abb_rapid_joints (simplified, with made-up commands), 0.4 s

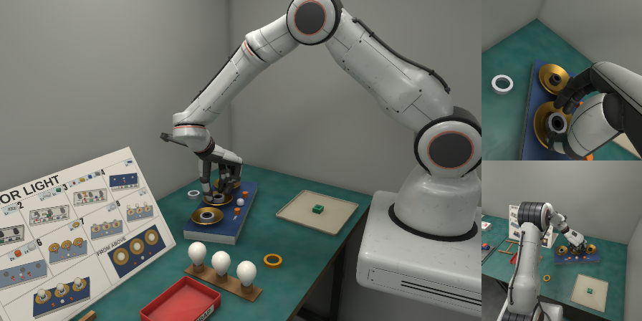R joints 0 44 91 -63 71 108, 653 -132 67, 1 0 -100, -18 -98 0, 45, tips 22 32 176, 34 98 177, 9 99 178, -14 58 86, -31 57 77. Torso joints 576. Base. Camera 151 775 594, 39 -84 -37, -91 -41 -1
MoveAbsJ [-0.3,44.2,91.0,-62.7,70.8,108.5], v10, fine, tool0;
g_MoveTo 45.2;
Set_thumb [21.6,32.1,176.3];
Set_index [33.7,98.1,177.3];
Set_middle [8.8,99.1,177.5];
Set_ring [-13.9,57.7,85.8];
Set_little [-30.9,57.0,77.0];
Set_torso [576.1];
Set_base [0.0,0.0,0.0];

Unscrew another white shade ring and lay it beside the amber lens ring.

MoveAbsJ [3.3,58.8,63.6,-55.7,107.5,115.4], v300, fine, tool0;
g_MoveTo 45.9;
Set_thumb [21.6,32.5,176.3];
Set_index [33.7,99.8,177.4];
Set_middle [8.8,99.3,177.5];
Set_ring [-13.9,57.8,89.9];
Set_little [-30.0,55.8,83.1];
Set_base [-0.1,0.0,0.0];
